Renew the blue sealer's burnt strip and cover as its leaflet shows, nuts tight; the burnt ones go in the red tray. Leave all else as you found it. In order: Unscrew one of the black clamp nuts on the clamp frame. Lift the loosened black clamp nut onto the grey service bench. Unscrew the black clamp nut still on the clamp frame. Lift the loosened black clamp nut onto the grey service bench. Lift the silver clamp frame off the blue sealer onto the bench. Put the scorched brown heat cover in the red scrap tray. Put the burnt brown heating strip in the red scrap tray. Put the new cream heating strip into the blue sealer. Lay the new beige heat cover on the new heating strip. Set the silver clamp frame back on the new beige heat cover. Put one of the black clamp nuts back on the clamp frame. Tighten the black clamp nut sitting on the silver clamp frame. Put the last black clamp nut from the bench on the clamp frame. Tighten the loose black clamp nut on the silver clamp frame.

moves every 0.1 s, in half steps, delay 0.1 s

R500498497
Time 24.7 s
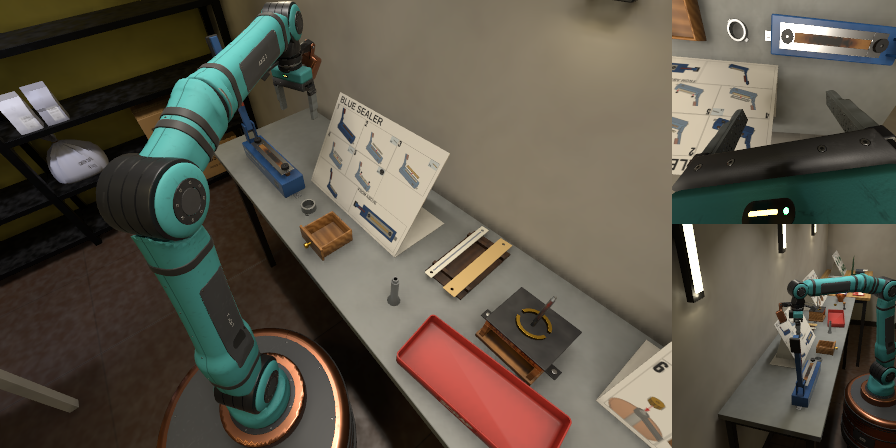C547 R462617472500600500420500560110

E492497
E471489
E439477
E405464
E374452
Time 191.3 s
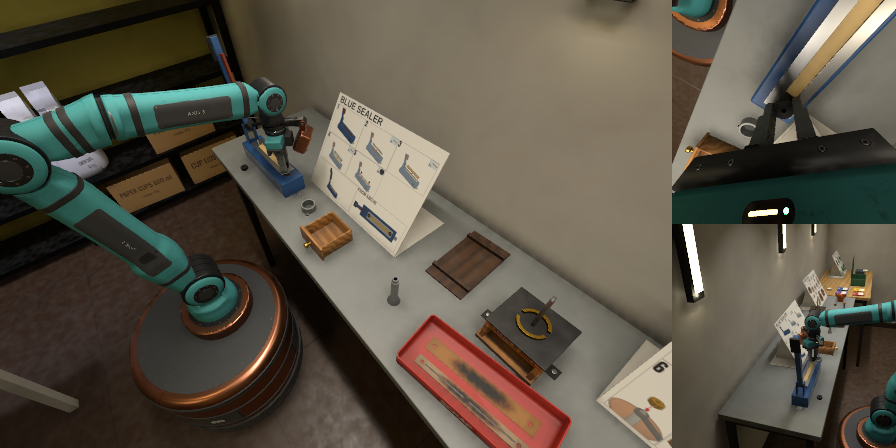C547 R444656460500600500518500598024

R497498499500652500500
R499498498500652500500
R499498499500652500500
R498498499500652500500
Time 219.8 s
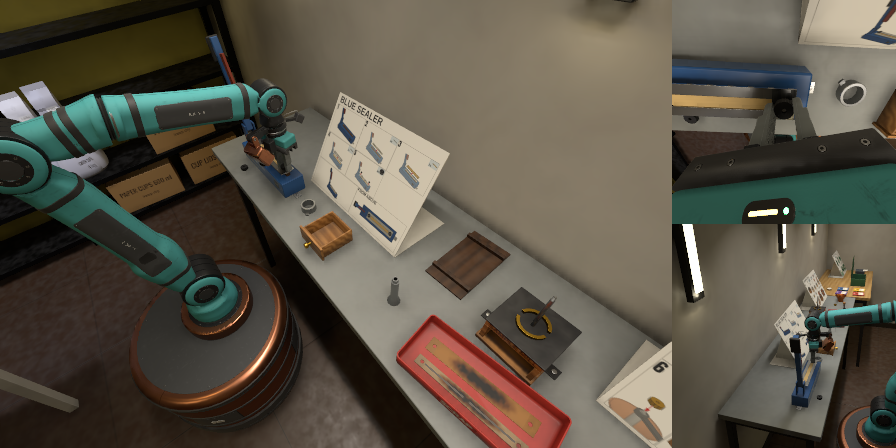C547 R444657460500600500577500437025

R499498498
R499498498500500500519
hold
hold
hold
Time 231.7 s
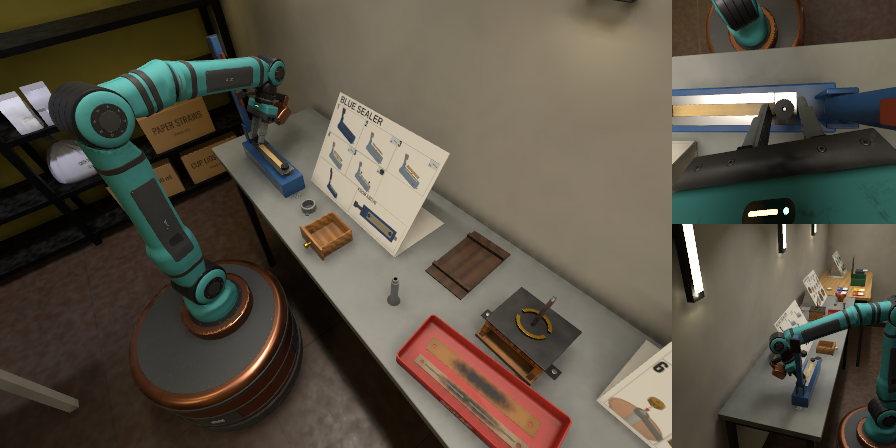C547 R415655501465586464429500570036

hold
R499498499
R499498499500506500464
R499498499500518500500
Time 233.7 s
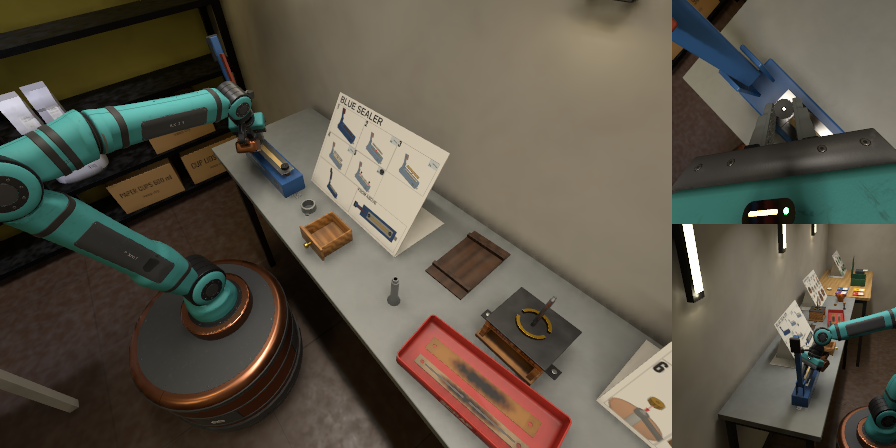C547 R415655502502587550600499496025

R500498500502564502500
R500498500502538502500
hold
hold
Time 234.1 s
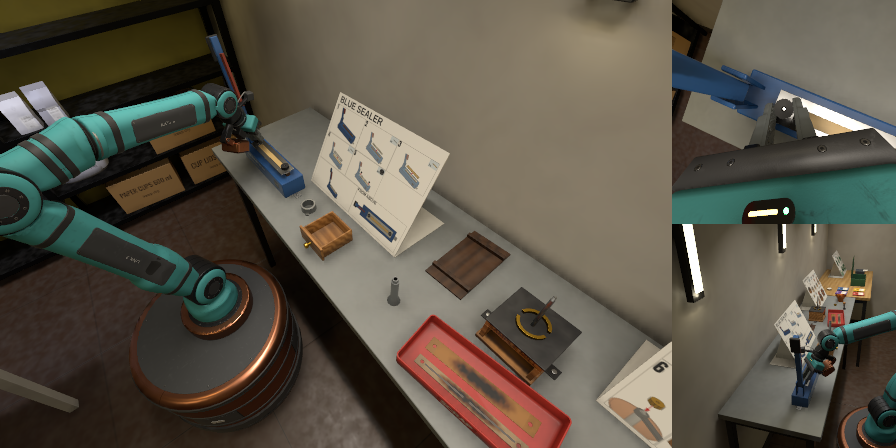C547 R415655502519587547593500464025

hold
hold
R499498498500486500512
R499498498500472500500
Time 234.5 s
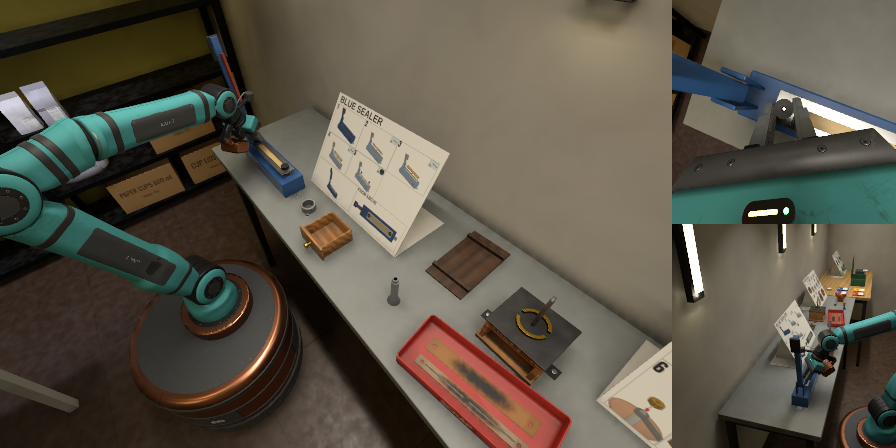C547 R415655502519586547593500462027

R497498499500448500500
R497498499500430500500
R498498499500416500500
R498498500500402500500
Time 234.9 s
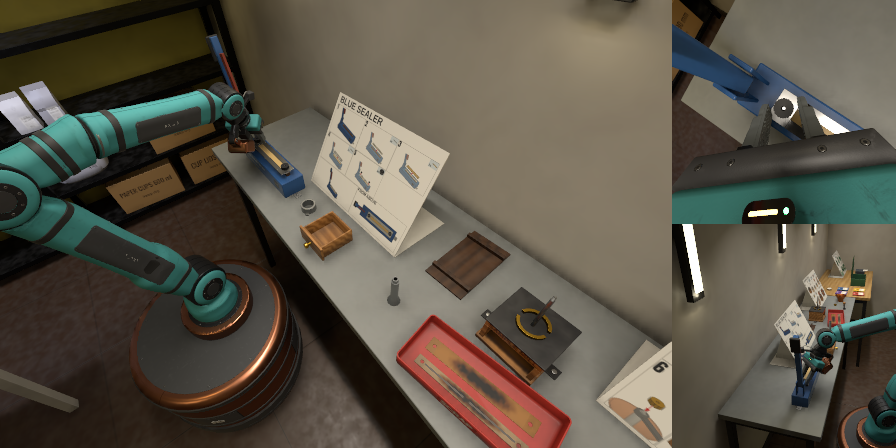C547 R415655502509587549598500482037

R496498500500392500500
R496498500500378500500
R496498497502368500500
R497496497502358501500
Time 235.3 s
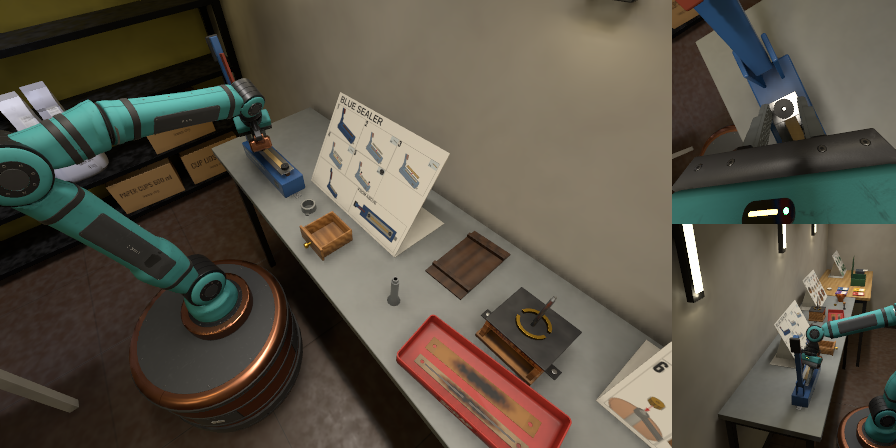C547 R415655502479587544590500543037

R496496495502354501500
R497498495500352503500
R496498495498352501500
R497498495498350501500
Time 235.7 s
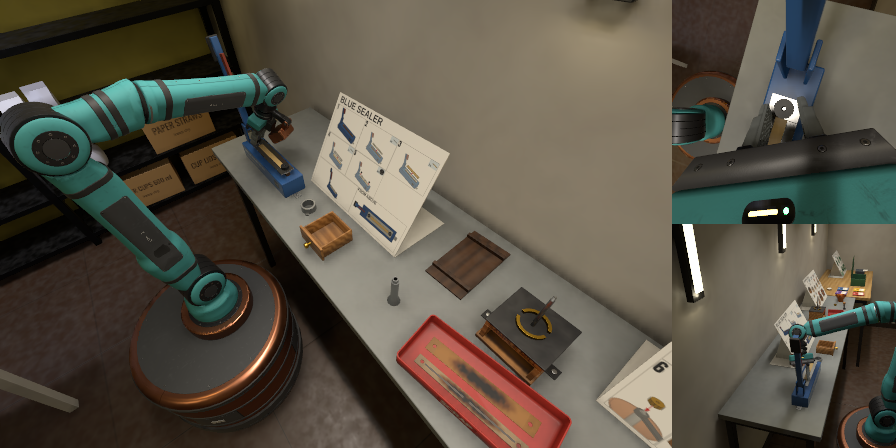C547 R414655502454587518535499594037

R498498494498350501500
R500498494498356502500
R501498496498370502500
R501496496497396501500
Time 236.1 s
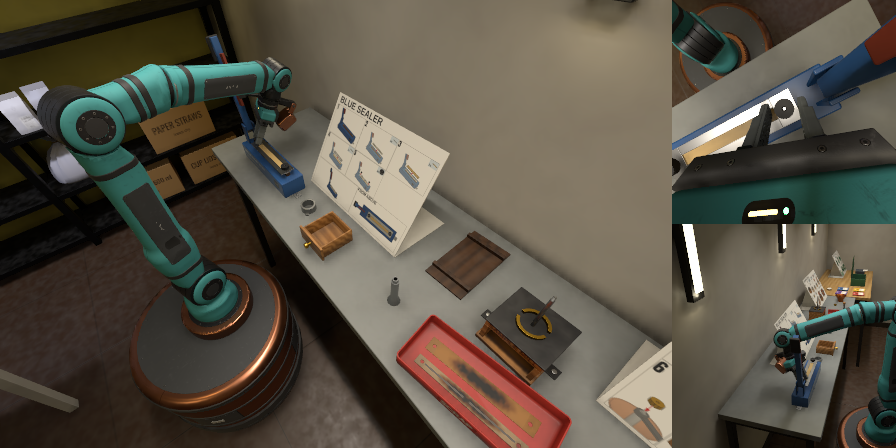C547 R414655501455587480459500591037

R499496497499434502500
hold
R500498497500488500500
hold
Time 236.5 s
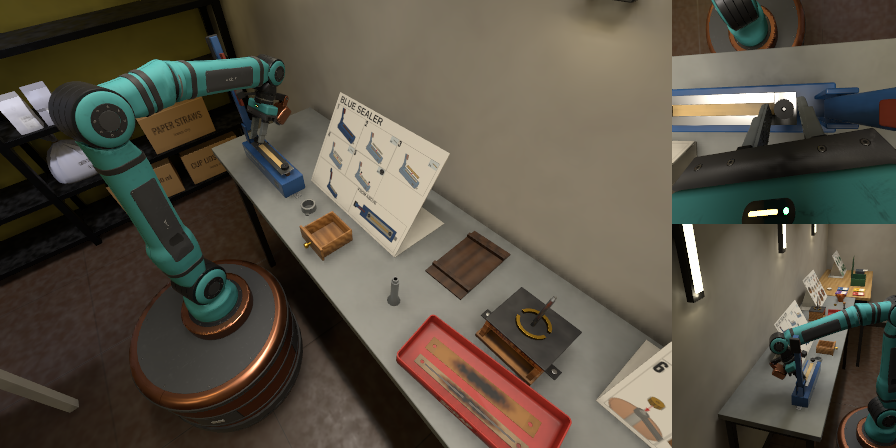C547 R414655501465587464429500570037

hold
hold
R500498500500514500464
R499498499500532500500
R497498500500568500500
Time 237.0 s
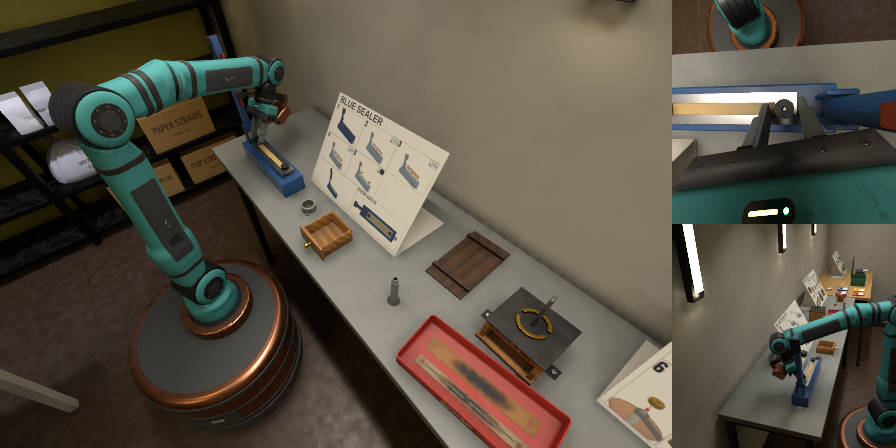C547 R415655501465587464429500570030

R497498500500602500500
R499498502500630500500
R499498502500642500500
R499498502500648500500
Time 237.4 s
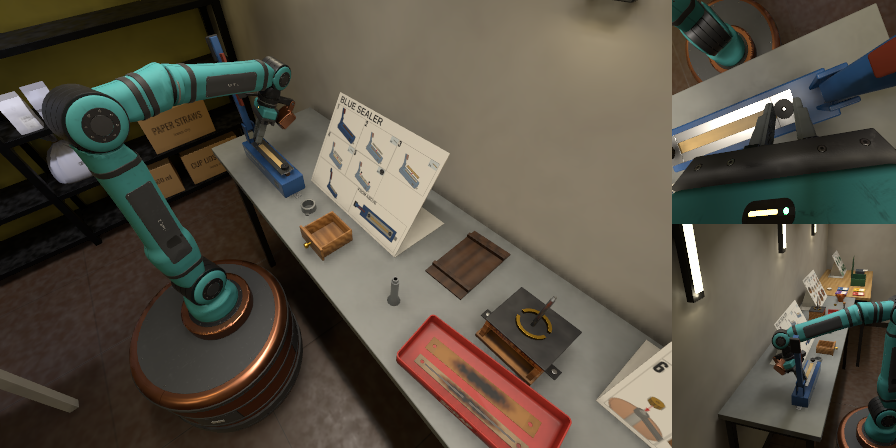C547 R414655501453587483465500594025

R500498502500648500500
R500498502498648500500
R502498501498648500500
R503498501498644501500
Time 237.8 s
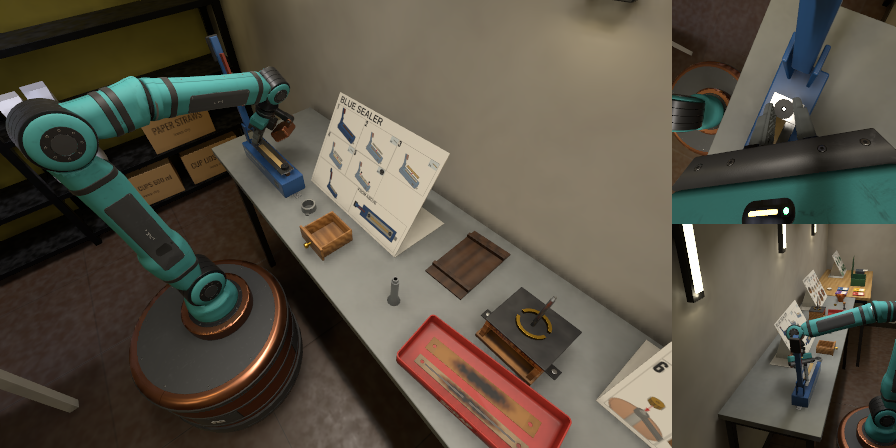C547 R414655502455587522542499591025

R503498500498640501500
R503498500500630503500
R503498499501618503500
R503498499501608503500
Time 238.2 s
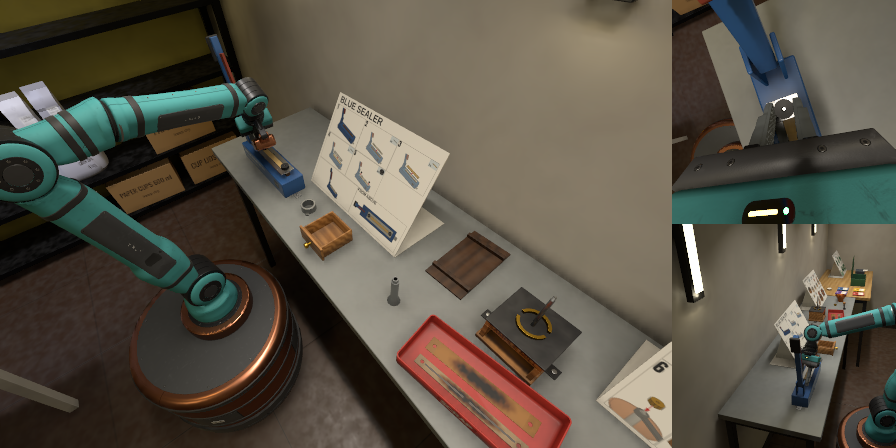C547 R415655502482587546593499538025

R502498499501600502500
R502498498502594502500
R502498498502574502500
R500498498502548502500
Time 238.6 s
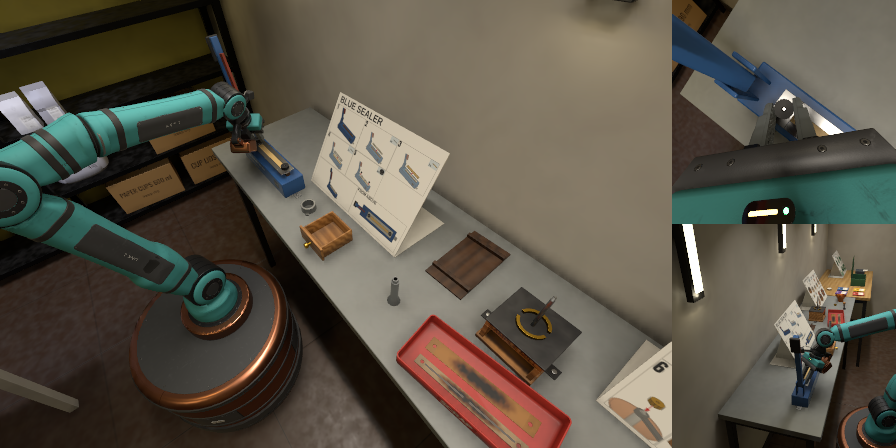C547 R415655502510587549598499483025

hold
hold
hold
hold
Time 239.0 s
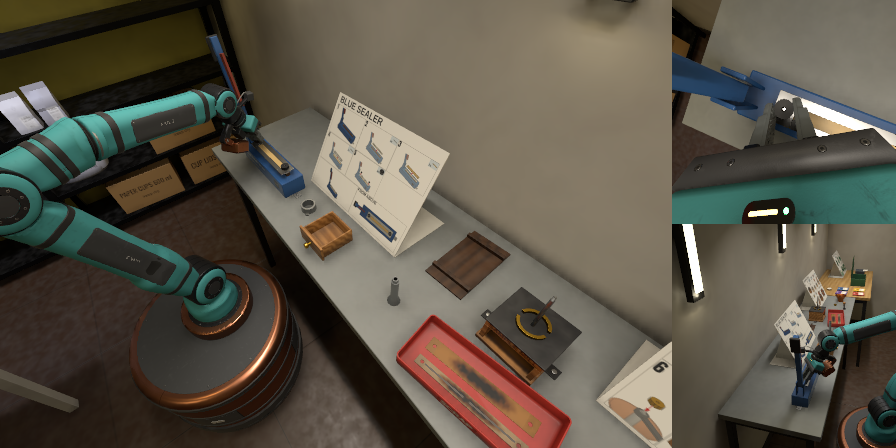C547 R415655502519587546593499463025

hold
R499498498500486500511
R499498498500472500500
R497498499500448500500
R497498499500430500500
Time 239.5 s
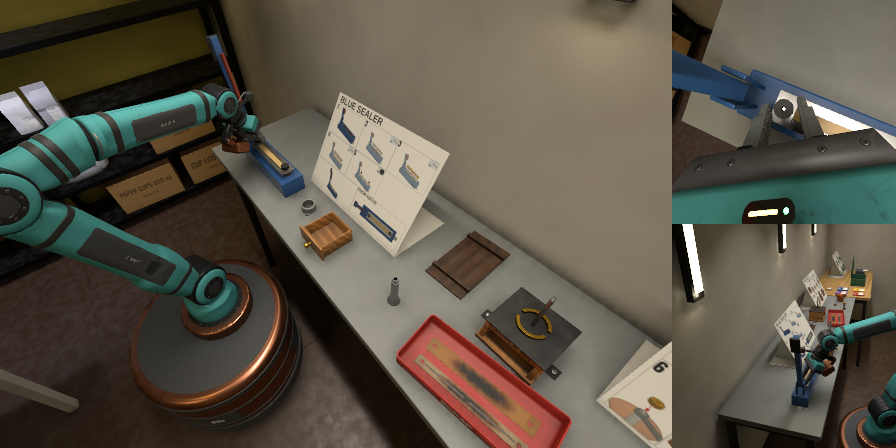C547 R415655502517587547594499467036

R498498499500416500500
R498498500500402502500
R496498500500392502500
R496498500500378500500
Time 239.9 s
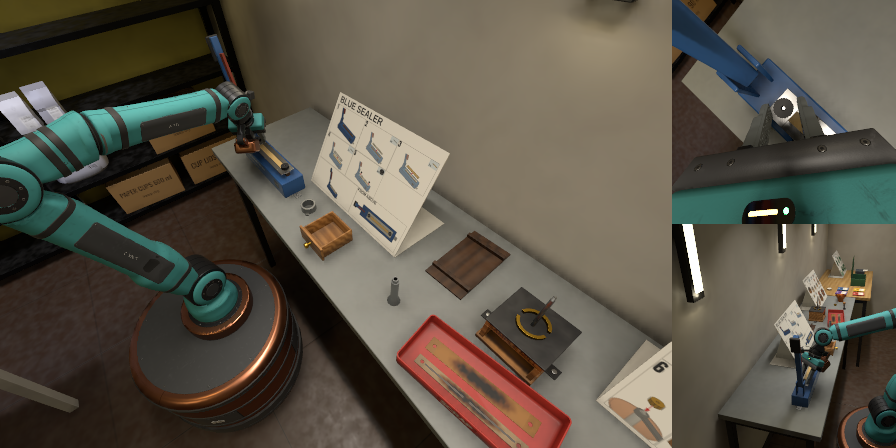C547 R415655502497587549600500506036

R496498497502368500500
R497496497502358501500
R496496495501354503500
R497498495499352501500
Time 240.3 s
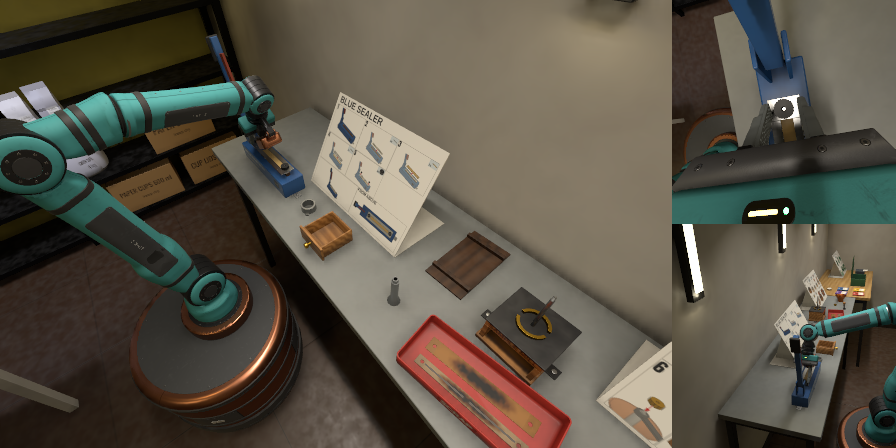C547 R415655502468587537575500566036

R496498495498352501500
R497498495498350501500
R498498494499350502500
R500498494498356502500
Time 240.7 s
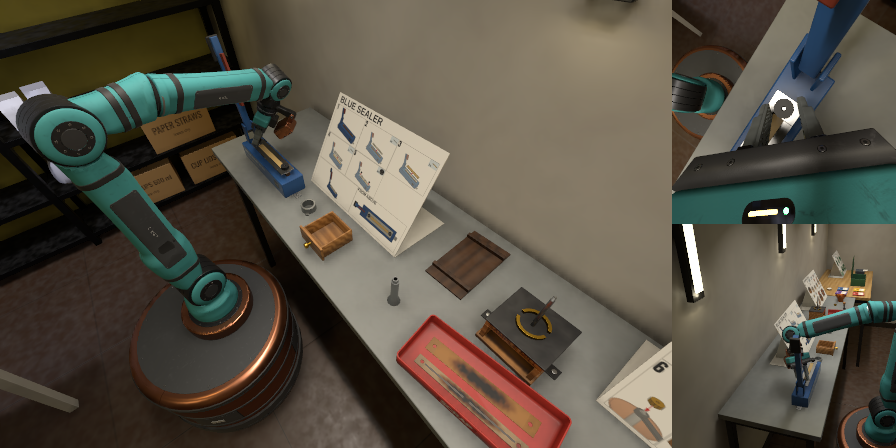C547 R414655501451587503506500600036

R501498494498370502500
R501498496499396502500
R501496498499434502500
hold
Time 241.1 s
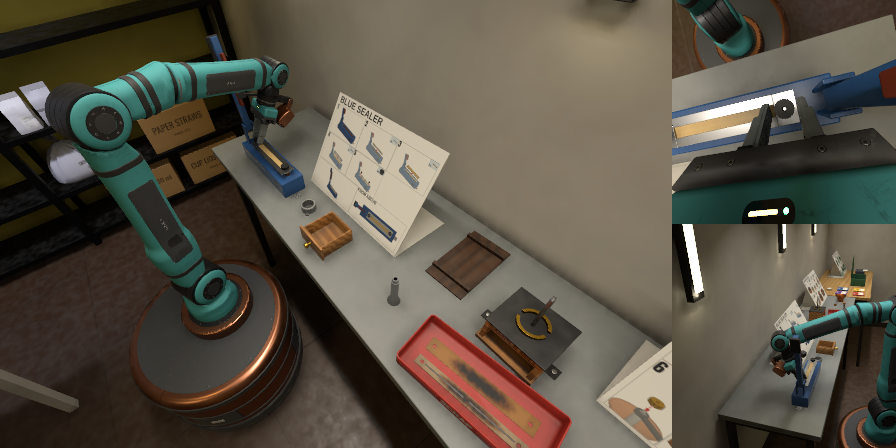C547 R415655501461587470439500579036

R499498499500488500500
hold
hold
hold
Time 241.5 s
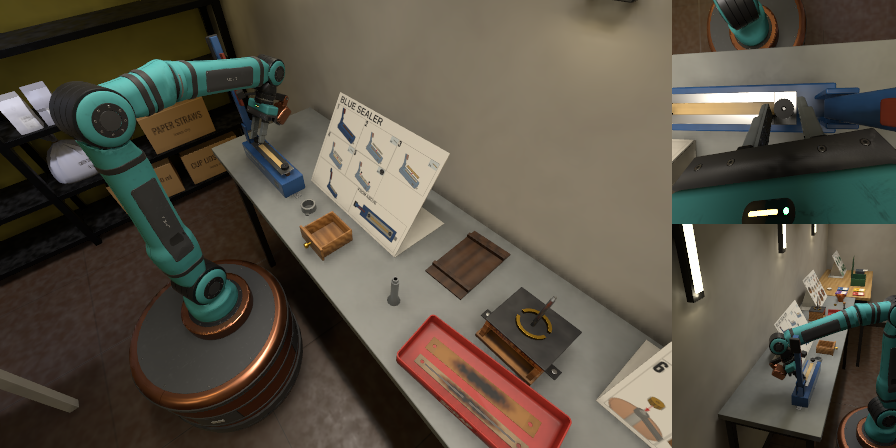C547 R415655501465587464428500570036

R501498499500514500464
R499498499500532500500
R499498499500568500500
R497498500501602499500
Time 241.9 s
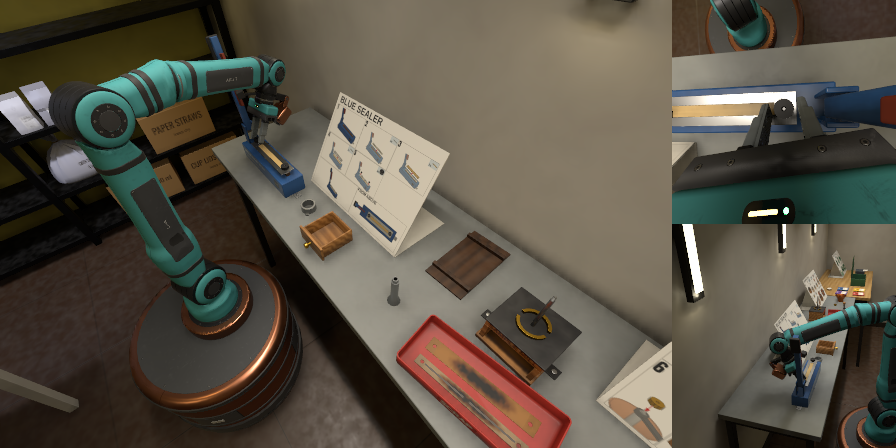C547 R415655501464587465430500571036

R497498500501630498500
R499498502500642500500
R499498502500648500500
R500498502500648502500
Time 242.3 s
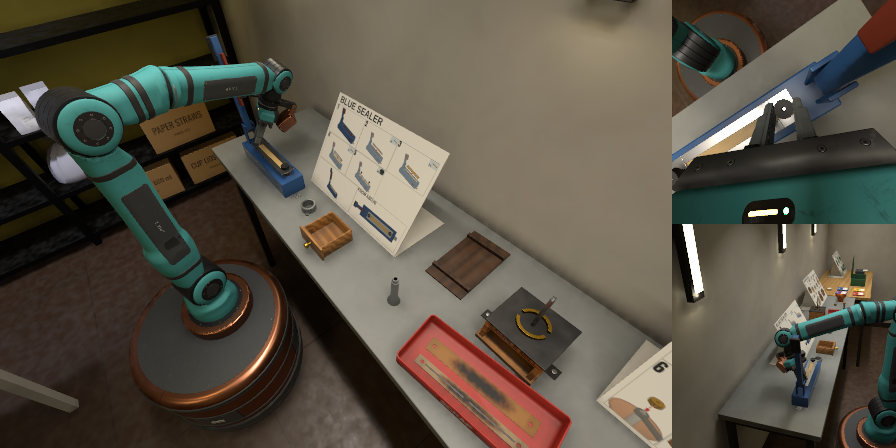C547 R414655501451587493484499599025

R502498502500648500500
R502498501498646500500
R503498501498642501500
R503498500500638503500
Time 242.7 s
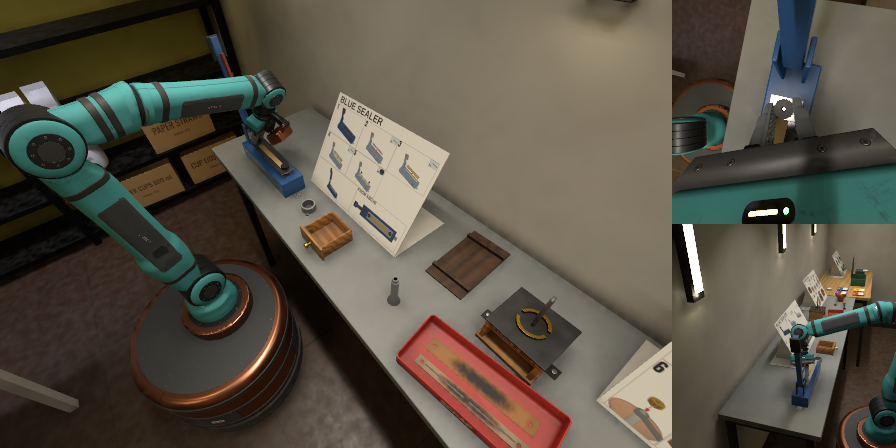C547 R414655502458587526551499586025

R503498500500628503500
R503498499501618503500
R503498499501608503500
R502496499502600500500
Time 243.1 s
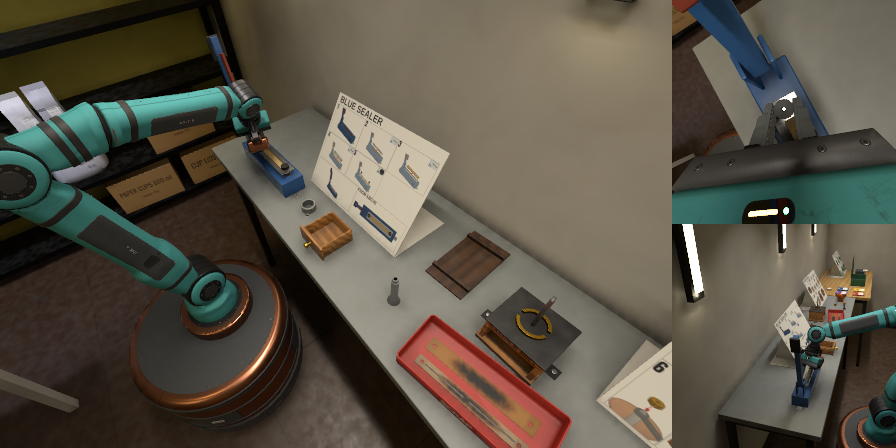C547 R415655502489587549597499523024

R502496498502594500500
R502496498502574500500
R500496498502548500500
hold
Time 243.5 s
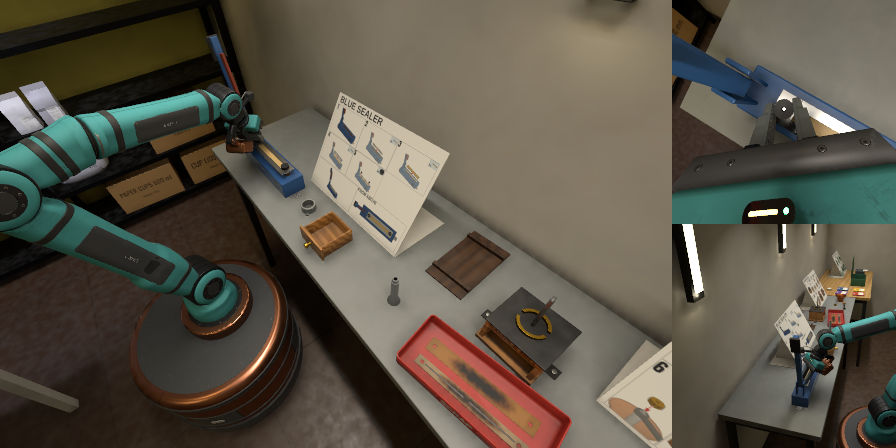C547 R415655502515587548596499472024

hold
hold
hold
hold
R499496498500486500512
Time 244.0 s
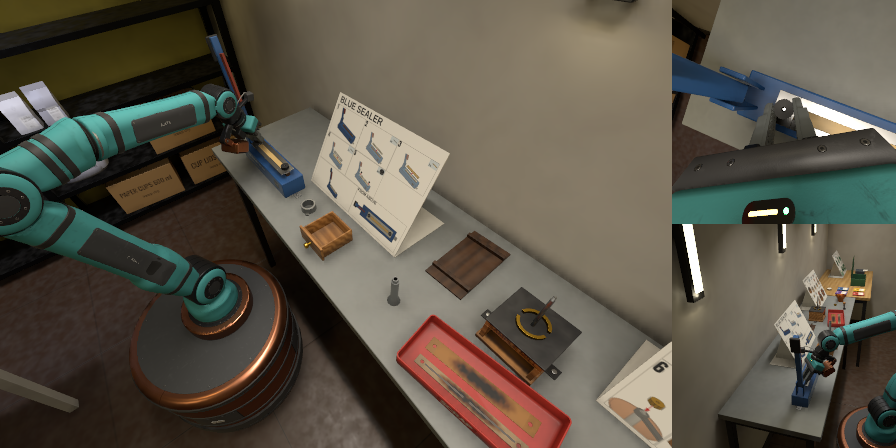C547 R415655502519587546593500462024

R499496498500472500500
R499498498500448500500
R497500499500430500500
R498500499500416500500
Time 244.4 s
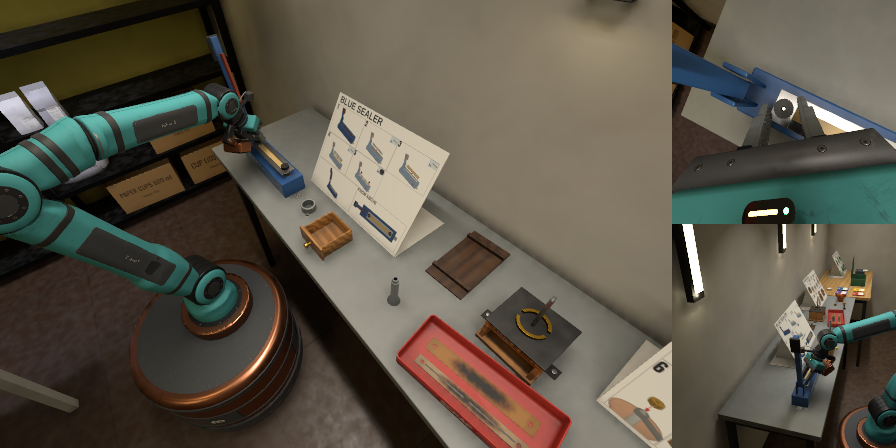C547 R415655502516587547595500470036

R496498499500402500500
R496496500500392500500
R496496500500378500500
R496498499502368502500
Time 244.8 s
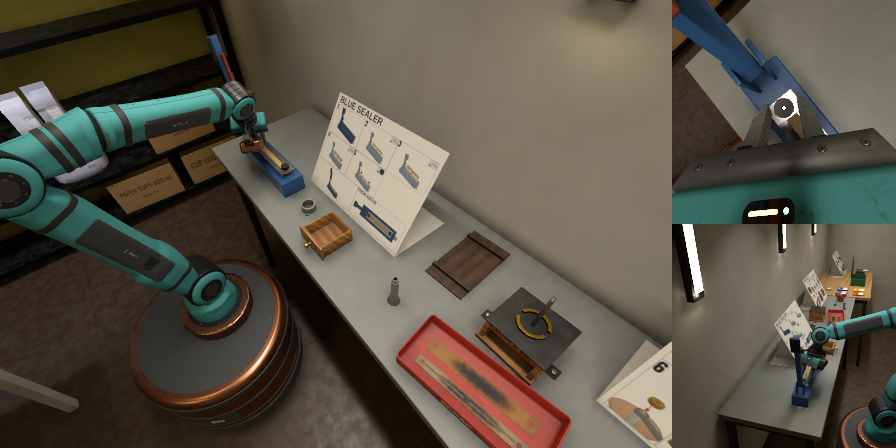C547 R415655502490587548598500520036

R497498497501358503500
R496498495501354503500
R497498495500352500500
R498498494500350500500
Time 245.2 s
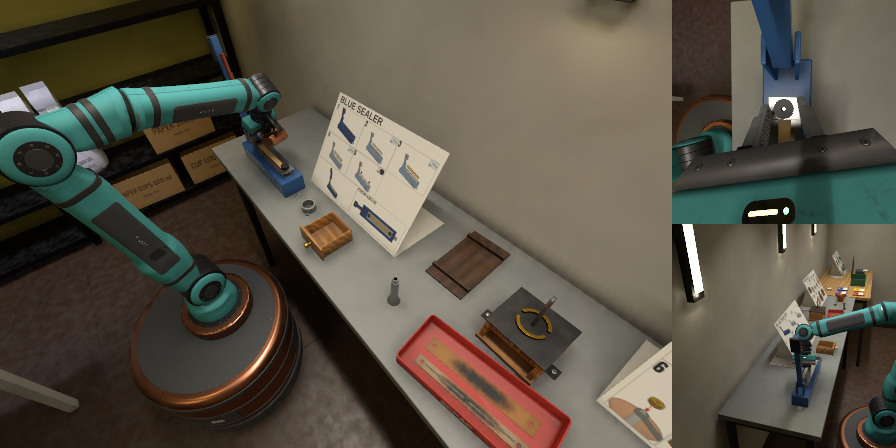C547 R415655502461587530561500580036

R499498494498350501500
R498498494499350502500
R500498494498358502500
R501498496498370502500
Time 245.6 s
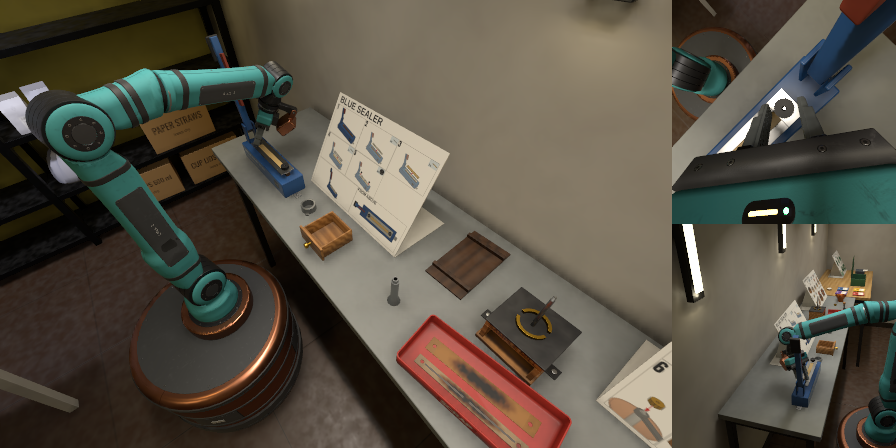C547 R414655501451587494486499599036

R501496496497396501500
R501496498497434501500
hold
R499498499500488500500
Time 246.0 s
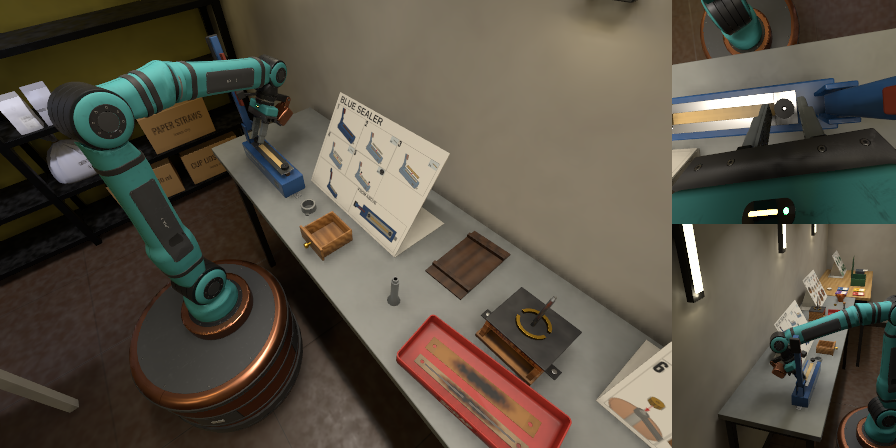C547 R415655501463587466432500573036

hold
hold
hold
R500498497500514500464
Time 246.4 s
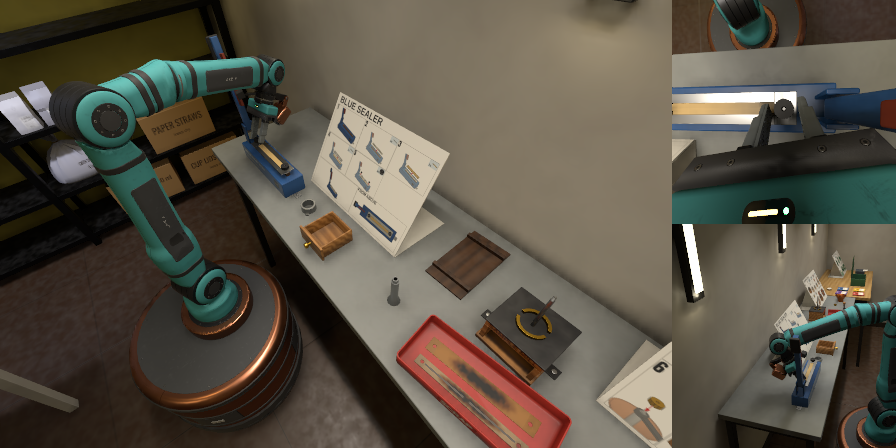C547 R415655501465587464428500570036

R499498499500532500500
R499498499500568500500
R497498500501602499500
R497498500500630500500
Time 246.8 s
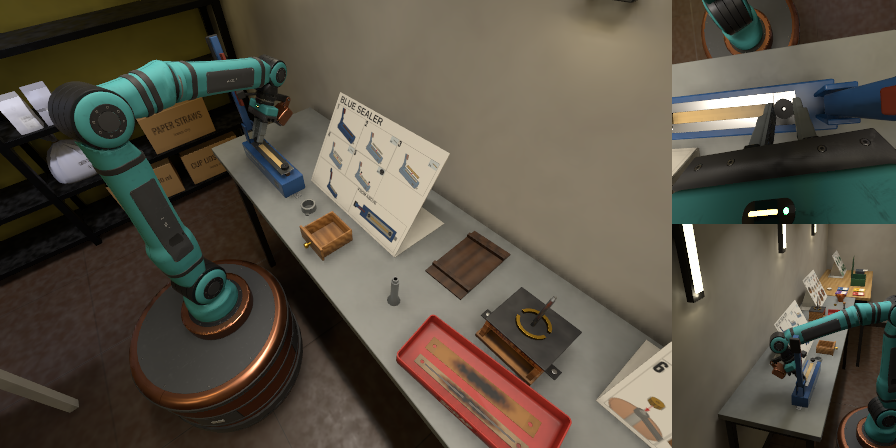C547 R415655501461587469438500578025

R499498502500642500500
R499498502500648500500
R500498502500648500500
R500498502500648500500
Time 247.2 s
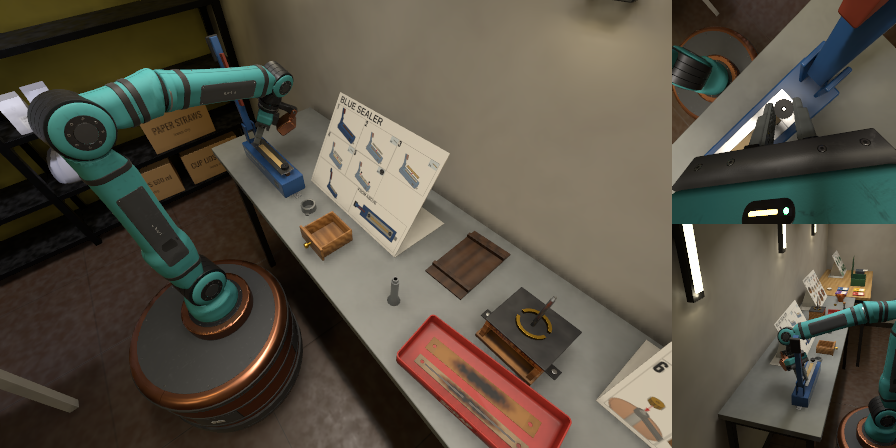C547 R414655501450587497494500600025

R502498501500648502500
R503498501501644502500
R503498500501640502500
R503498500501630501500
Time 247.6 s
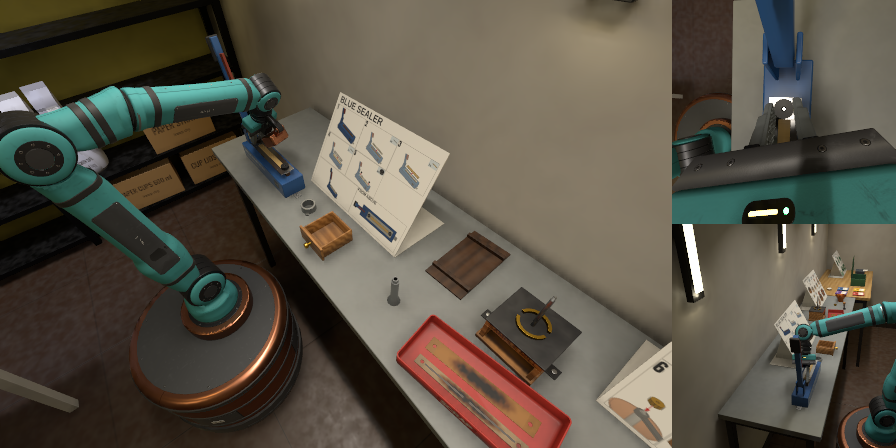C547 R415655502463587533566499575025

R503498499502618501500
R501498498502608501500
R502498499502600500500
R502498498502594502500
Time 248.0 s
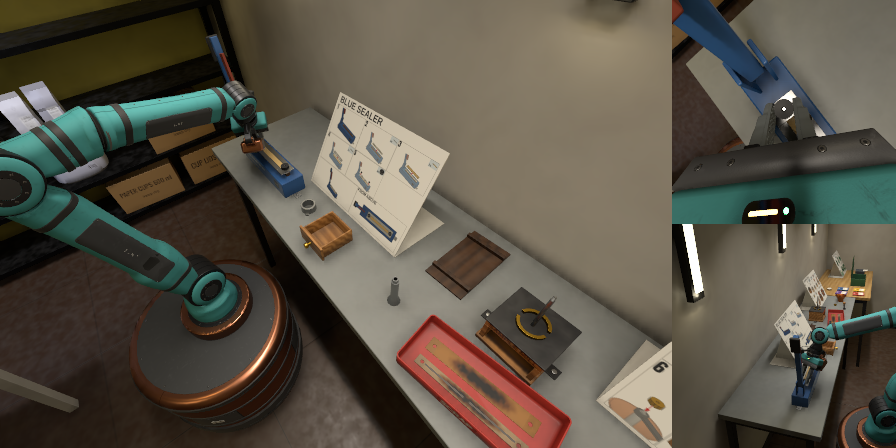C547 R415655502496587549600499509025

R502496498502576502500
R500496498502548502500
hold
hold
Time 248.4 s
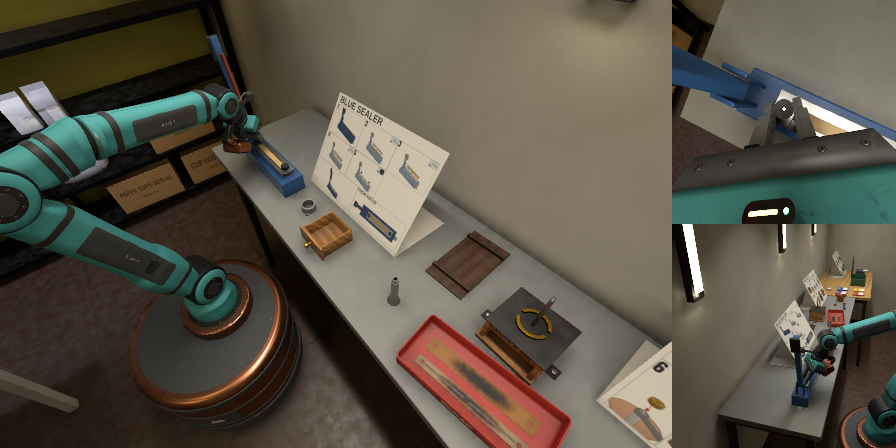C547 R415655502516587547595499468025

hold
hold
hold
R499498498500488500511
R499498498500472500500
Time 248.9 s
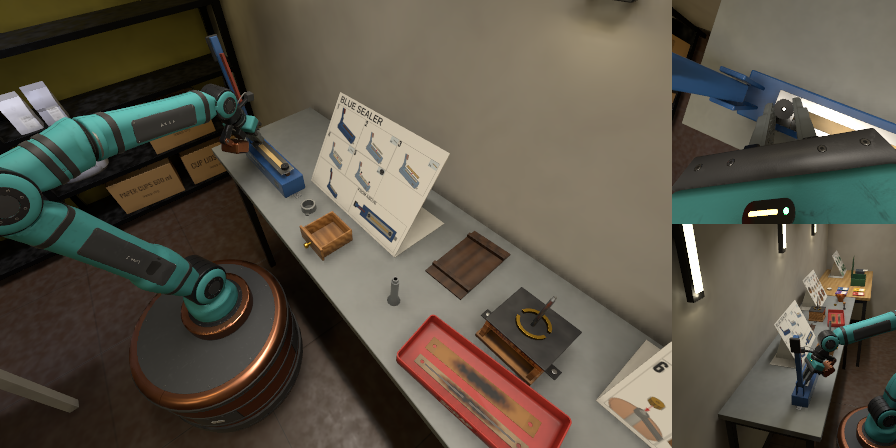C547 R415655502519587546593500463025

R499498498500448500500
R497498499500430500500
R498498499500416500500
R496498499500404500500
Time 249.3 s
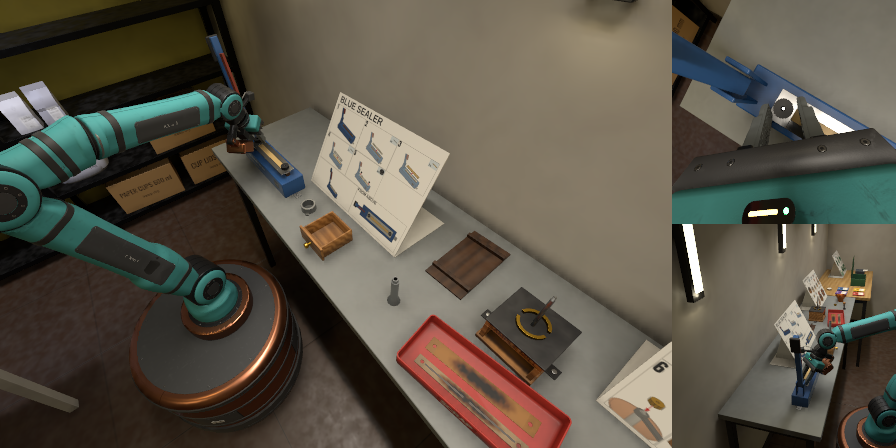C547 R415655502509587549598500483036

R496496500500392500500
R496498500500380500500
R496498499502368500500
R497498497501358503500
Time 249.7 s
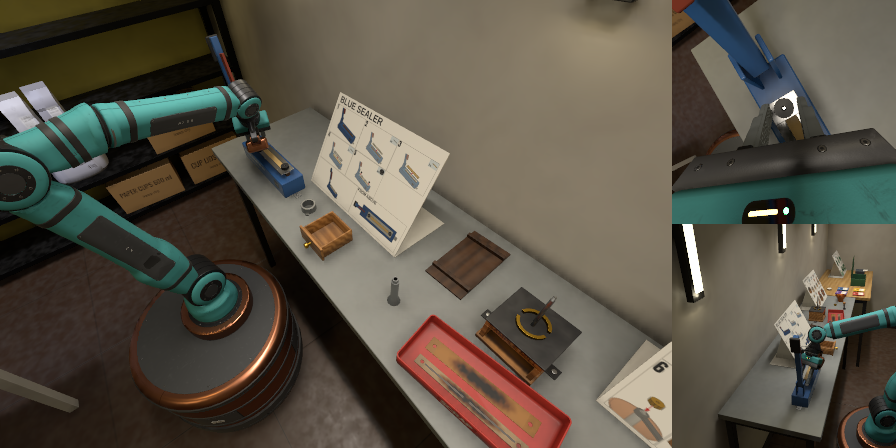C547 R415655502483587546594500535036

R496498495501352503500
R497498495499350501500
R498498494498350501500
R499498494498352501500
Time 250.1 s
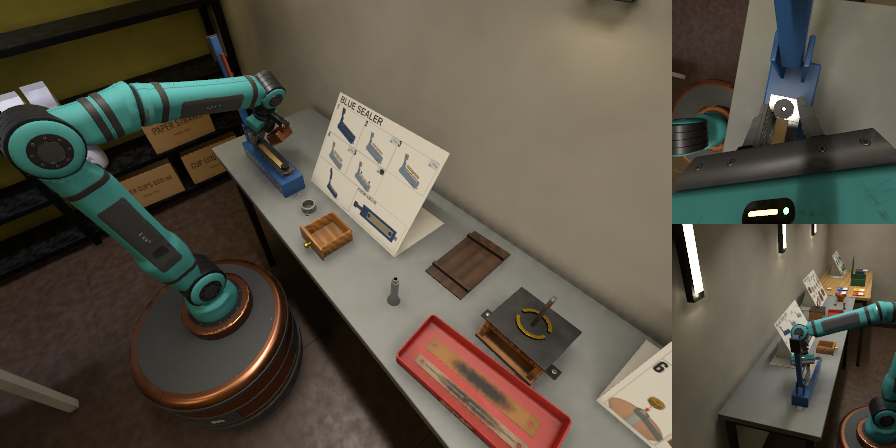C547 R414655502456587522544500590036

R498498494499352502500
R500498494498358502500
R501496496498370502500
R501496496499396502500
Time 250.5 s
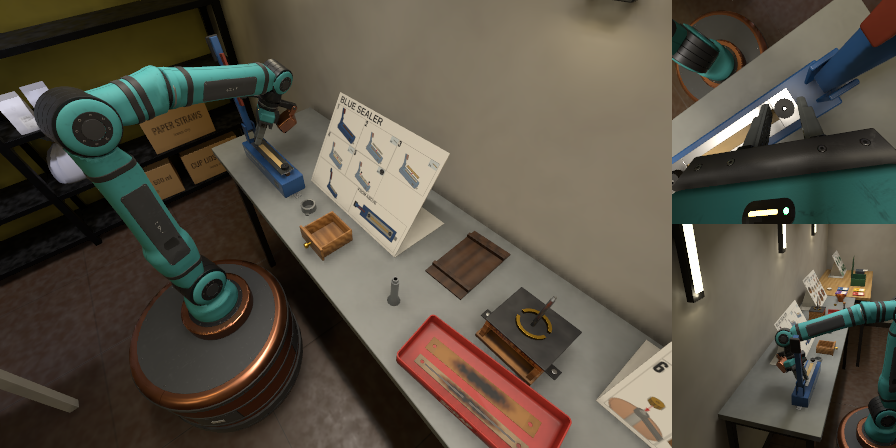C547 R414655501453587484468500595036

R499496497499434502500
R500498497500466500500
hold
hold
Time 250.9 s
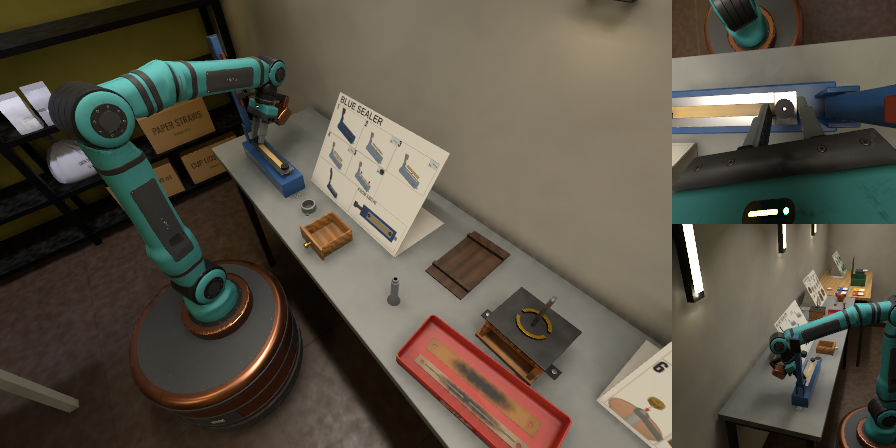C547 R415655501465587465429500571036

hold
hold
R499498499500514500464
R499498499500532500500
R497498500500568500500
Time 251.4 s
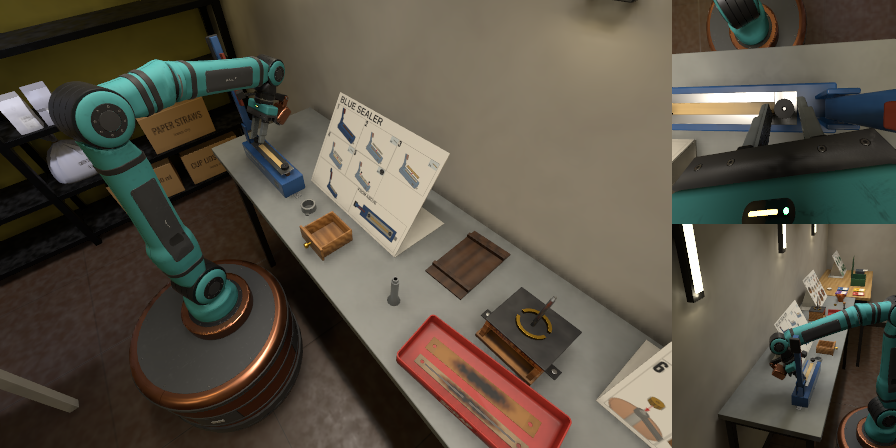C547 R415655501465587465429500570029

R497498500500602500500
R497498500500630500500
R499498502500642500500
R499498502500648500500
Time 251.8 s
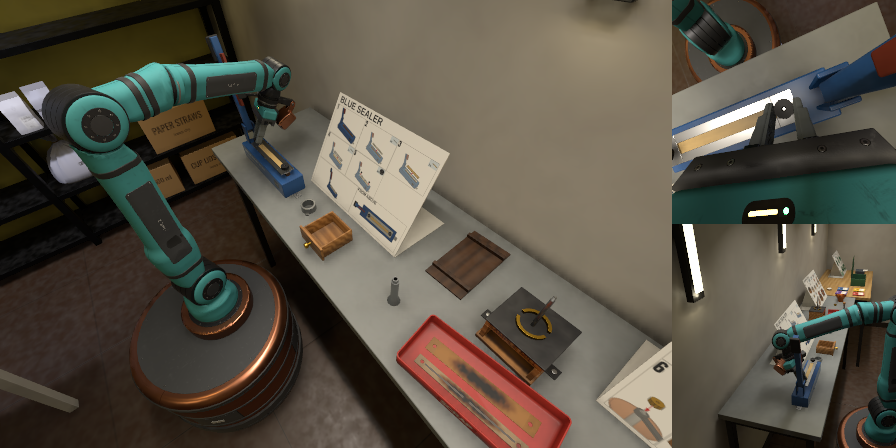C547 R414655501453587483465500594025

R500498502500648500500
R500498502500648500500
R502498501500648500500
R503498501501644502500
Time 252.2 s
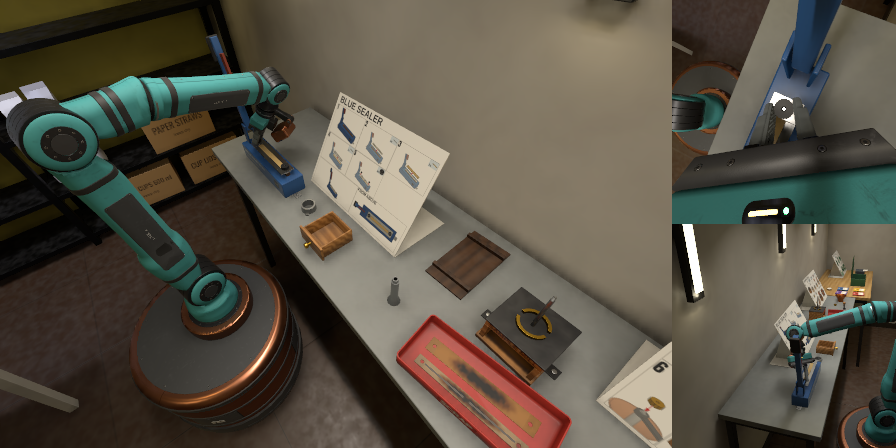C547 R414655502455587521542499591025

R503498500501640502500
R503498500501630501500
R503498499502618501500
R503498499502608501500
